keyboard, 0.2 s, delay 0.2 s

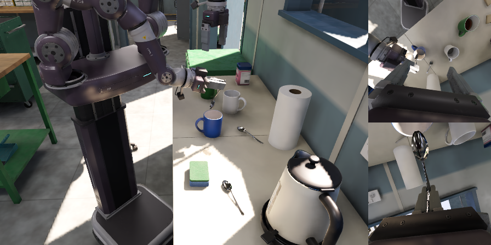R 135 405 874, 92 30 25, -23 -12 97, 8. L 112 281 967, 0 100 0, 68 0 74, 94. Camera 641, 0 55 84, 100 1 0

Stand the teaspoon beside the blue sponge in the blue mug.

R> d3 f2 w4 k2 q1 l3 x8
